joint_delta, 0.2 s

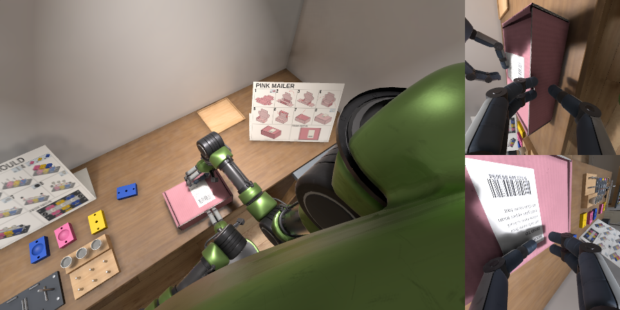R joints -9 -2 104 4 -102 -78, 450 -59 107, 3 69 -72, 3 72 69, 18, tips 0 -18 145, 12 18 147, -12 18 147. L joints -76 -13 107 -13 -91 75, 287 -67 76, 80 -1 -60, -60 1 -80, 16, tips 0 18 146, 12 -16 147, -12 -16 146. Torso joints 713. Base. Camera 86 -34 902, 42 -26 -87, -52 -85 0

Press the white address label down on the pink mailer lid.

R501498493501506499520t500481504i500501501m500500500 L501503456481546509501t500501500i500500500m500500500 B500500500
